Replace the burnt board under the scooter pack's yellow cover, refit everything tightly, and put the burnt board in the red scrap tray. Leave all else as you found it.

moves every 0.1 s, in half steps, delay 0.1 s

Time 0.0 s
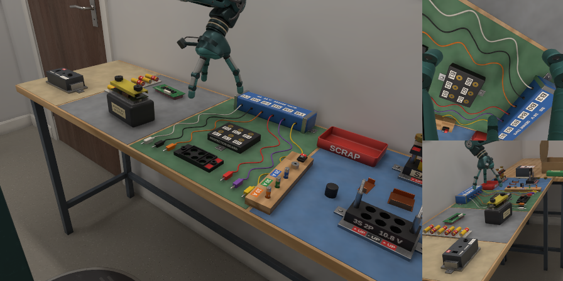C530 R502588488500600500568500573148t500416653i573542653m427542653e469506460

hold
R500496500e500496500
R500486500e500486500
R500478500e500476500
R500480500e500478500
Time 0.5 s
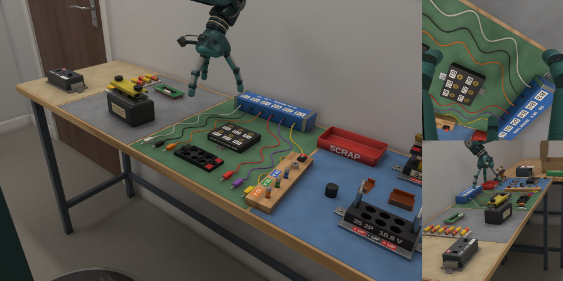C530 R502587488500600500568500573148t500416653i573542653m427542653e469505460

Re500490500
hold
R500500500
hold
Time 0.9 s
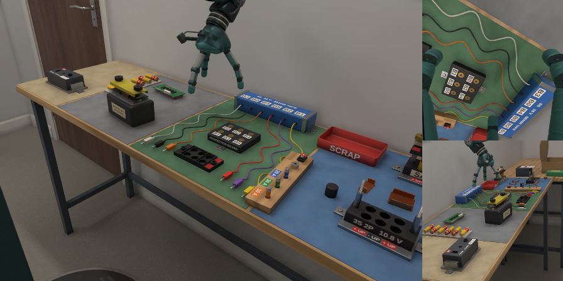C530 R502585488500600500568500573148t500416653i573542653m427542653e469502460

hold
B501500498
B503500492
B506500480
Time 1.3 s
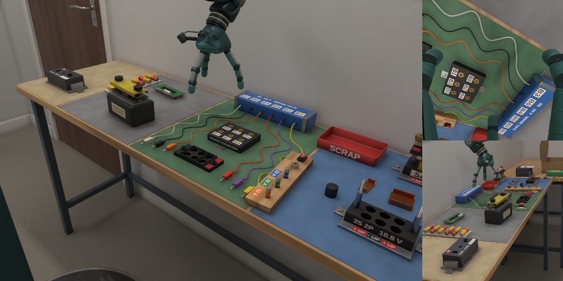C530 R502585488500600500568500573148t500416653i573542653m427542653e469502460

B509500467
B513499456
R503502498 B517499446
R503500498 B520499437
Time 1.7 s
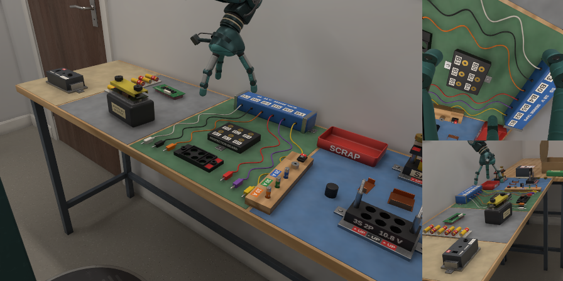C530 R511585482500600500574500568148t500416653i573542653m427542653e476502457

B521499430
R502500499 B523498424
B525498420
B526498418
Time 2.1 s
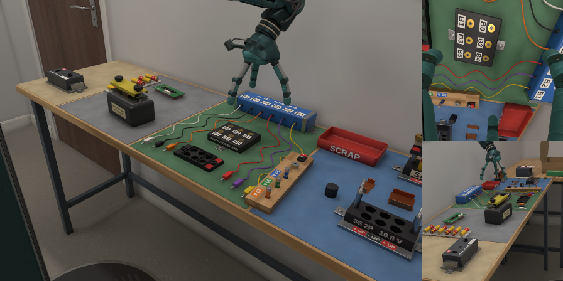C530 R535585462500600500587500549148t500416653i573542653m427542653e492502447

B525498418
B525498418
B524498421
B523498426
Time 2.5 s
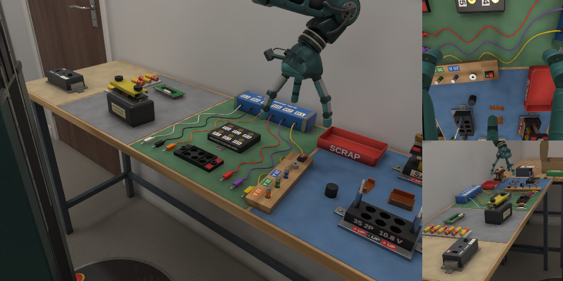C530 R554585435500600500596500528148t500416653i573542653m427542653e509502431

B521498433
B518499442
B515499451
B512499461
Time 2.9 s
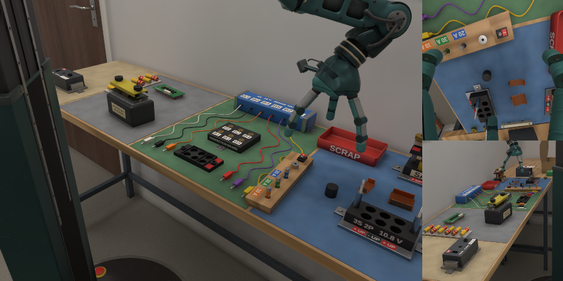C530 R565585412500600500600500510148t500416653i573542653m427542653e520502415

B509499471
R499498503 B505499484
R499500506 B499499494
B491499497
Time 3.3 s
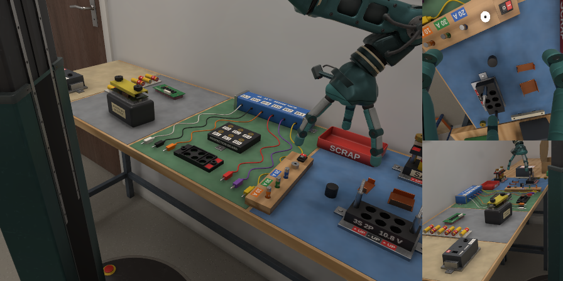C530 R568585403500600500600500502148t500416653i573542653m427542653e524502408

R497498502 B481500493
B470500486
B460500480
B450501477
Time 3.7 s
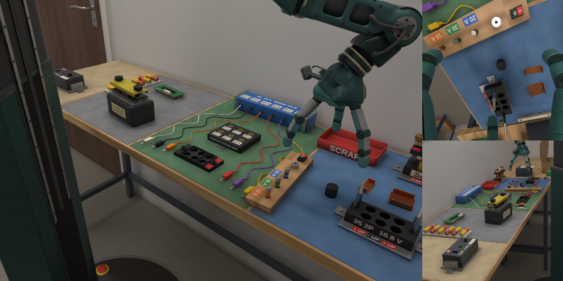C530 R559585401499600500600501501148t500416653i573542653m427542653e517502407

R495498496 B443501474
B437502472
R498498501 B432502471
B429502470
